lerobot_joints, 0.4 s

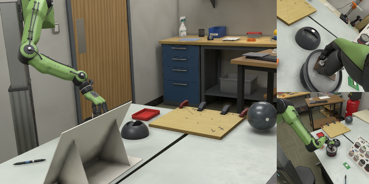R joints -25 37 88 -43 69, 306 -463 846, -1 1 -100, 68 -73 -2, 29, tips 15 25 124, 24 69 125, 6 69 125, -10 40 67. Torso joints 904. Base. Camera 133 -2298 1446, 20 95 -25, 97 -22 -5
{"j1.pos": -24.9, "j2.pos": 37.4, "j3.pos": 88.1, "j4.pos": -43.3, "j5.pos": 69.5, "grip.pos": 30, "thumb_x.pos": 15.1, "thumb_y.pos": 25.0, "thumb_z.pos": 124.5, "index_x.pos": 23.7, "index_y.pos": 68.9, "index_z.pos": 125.4, "middle_x.pos": 6.5, "middle_y.pos": 68.7, "middle_z.pos": 125.4, "ring_x.pos": -10.2, "ring_y.pos": 40.4, "ring_z.pos": 66.6, "t1.pos": 904.2, "forward.pos": 0.0, "left.pos": 0.0, "turn_left.pos": 0.0}

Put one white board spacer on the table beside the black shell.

{"j1.pos": -24.8, "j2.pos": 37.3, "j3.pos": 88.0, "j4.pos": -43.3, "j5.pos": 69.4, "grip.pos": 16, "thumb_x.pos": 15.1, "thumb_y.pos": 30.9, "thumb_z.pos": 123.5, "index_x.pos": 23.8, "index_y.pos": 66.2, "index_z.pos": 124.4, "middle_x.pos": 6.4, "middle_y.pos": 66.0, "middle_z.pos": 124.4, "ring_x.pos": -10.2, "ring_y.pos": 40.4, "ring_z.pos": 65.6, "t1.pos": 904.2, "forward.pos": 0.0, "left.pos": -0.1, "turn_left.pos": 0.0}
